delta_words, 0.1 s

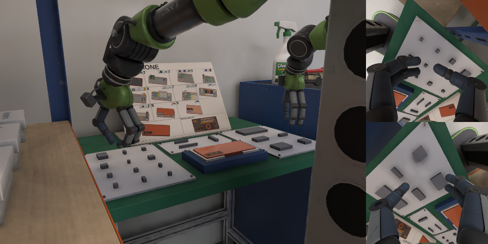R 338 184 821, 0 100 -2, -5 -2 -100, 72, tips 0 -45 146, 12 44 147, -12 44 147. L -150 185 572, 0 100 0, -84 0 55, 22, tips 0 20 130, 12 -19 131, -12 -19 131. Base. Camera 271, 0 23 97, 100 2 0

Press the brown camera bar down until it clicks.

R right 33 away 22 tipaway 1 open 1t500499500i500500500m500500500 L right 0 tipaway 0 open 1t500501500i500500500m500500500
